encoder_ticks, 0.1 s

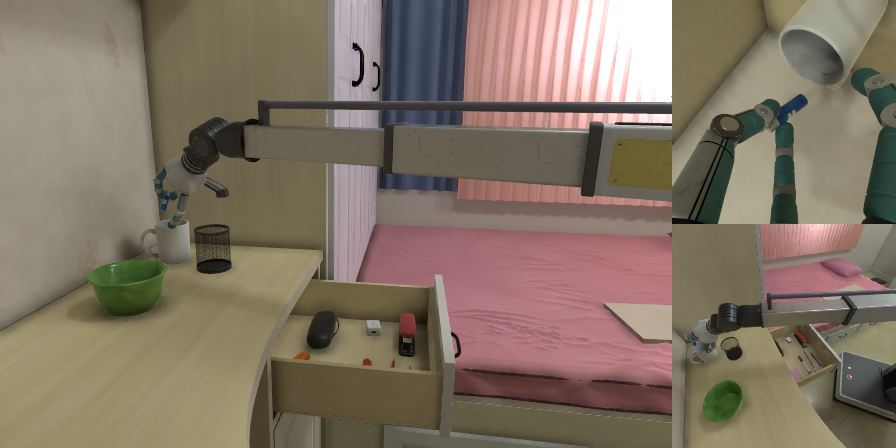R joints -27 268 268 -20 -40 -79, 1111 484 924, 78 16 -60, -33 92 -19, 50, tips 0 -13 151, 61 35 148, -14 9 149. Torso joints 592. Camera -18 810 1147, 78 -57 -25, -58 -81 0
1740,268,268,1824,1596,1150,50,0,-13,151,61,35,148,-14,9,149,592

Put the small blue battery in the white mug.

1735,271,271,1802,1551,1142,35,0,-8,148,61,35,148,-10,3,147,593
